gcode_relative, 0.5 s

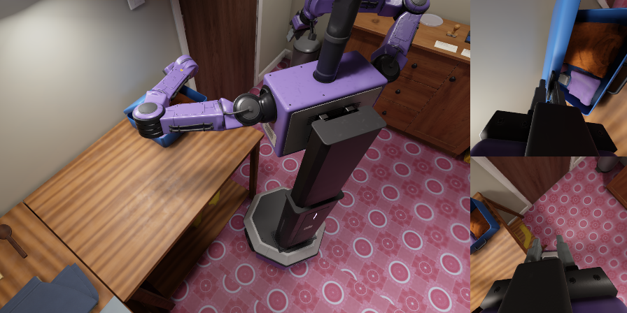R 479 -138 399, 46 10 -89, 8 -99 -7, 31. L 534 450 286, 60 41 -69, -57 -38 -73, 14. Base. Camera -470 455 1085, 53 -16 -83, -34 -94 -3

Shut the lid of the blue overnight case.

T2 G91 G1 X-3.0 Y-1.5 Z-3.3 A0.5 B-1.0 C0.0 S14.0
